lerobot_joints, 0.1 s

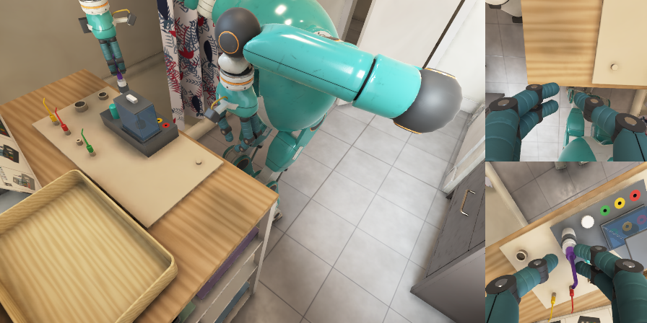R joints 129 68 -76 104 113 -98 -12, 470 -152 1024, -1 0 -100, 20 98 0, 18, tips 0 -18 146, 12 17 147, -12 17 147. L joints 127 95 -74 127 -62 97 -15, 374 263 1015, -1 0 -100, 22 -98 0, 17, tips 0 18 146, 12 -16 147, -12 -16 146. Torso joints 387. Base. Camera 646 604 1451, -43 -49 -76, -78 62 4
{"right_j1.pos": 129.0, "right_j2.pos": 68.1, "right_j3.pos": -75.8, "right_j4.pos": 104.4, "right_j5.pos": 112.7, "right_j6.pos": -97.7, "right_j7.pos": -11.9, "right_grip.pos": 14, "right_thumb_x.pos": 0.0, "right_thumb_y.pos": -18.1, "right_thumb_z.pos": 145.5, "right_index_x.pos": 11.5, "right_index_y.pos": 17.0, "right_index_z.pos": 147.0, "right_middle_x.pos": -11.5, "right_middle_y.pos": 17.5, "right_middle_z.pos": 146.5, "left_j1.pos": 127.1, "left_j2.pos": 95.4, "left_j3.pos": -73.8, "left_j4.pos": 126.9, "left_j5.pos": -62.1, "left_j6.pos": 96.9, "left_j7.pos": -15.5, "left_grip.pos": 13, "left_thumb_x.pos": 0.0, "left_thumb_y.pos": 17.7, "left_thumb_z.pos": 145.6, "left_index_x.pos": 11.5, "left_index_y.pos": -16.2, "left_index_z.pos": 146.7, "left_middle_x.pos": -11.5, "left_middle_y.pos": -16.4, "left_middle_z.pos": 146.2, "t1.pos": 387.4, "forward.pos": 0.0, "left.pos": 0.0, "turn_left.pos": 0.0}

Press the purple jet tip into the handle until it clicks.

{"right_j1.pos": 128.9, "right_j2.pos": 68.1, "right_j3.pos": -75.8, "right_j4.pos": 104.4, "right_j5.pos": 112.6, "right_j6.pos": -97.7, "right_j7.pos": -11.9, "right_grip.pos": 3, "right_thumb_x.pos": 0.0, "right_thumb_y.pos": -8.1, "right_thumb_z.pos": 144.5, "right_index_x.pos": 11.5, "right_index_y.pos": 11.8, "right_index_z.pos": 146.9, "right_middle_x.pos": -11.5, "right_middle_y.pos": 13.1, "right_middle_z.pos": 147.2, "left_j1.pos": 127.1, "left_j2.pos": 95.4, "left_j3.pos": -73.8, "left_j4.pos": 126.9, "left_j5.pos": -62.1, "left_j6.pos": 96.9, "left_j7.pos": -15.5, "left_grip.pos": 14, "left_thumb_x.pos": 0.0, "left_thumb_y.pos": 17.9, "left_thumb_z.pos": 145.7, "left_index_x.pos": 11.5, "left_index_y.pos": -16.1, "left_index_z.pos": 146.7, "left_middle_x.pos": -11.5, "left_middle_y.pos": -17.0, "left_middle_z.pos": 146.2, "t1.pos": 387.4, "forward.pos": -0.2, "left.pos": 0.0, "turn_left.pos": 0.0}
